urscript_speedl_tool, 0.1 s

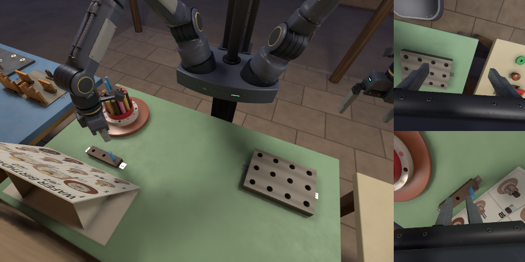R -293 527 398, 0 100 0, 50 0 -87, 24. L 503 395 394, 0 100 0, 96 0 -28, 110. Base. Camera 659, 2 78 62, 100 -3 0

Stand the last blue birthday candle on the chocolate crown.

speedl(in_tool([-0.023, 0.079, 0.151, -0.02, 0.01, 0.06]), a=5) # right
rq_move(200) # right
speedl(in_tool([0.000, 0.000, 0.000, 0.00, 0.00, 0.00]), a=5) # left
rq_move(0) # left
set_base([0.000, 0.000, 0.00])
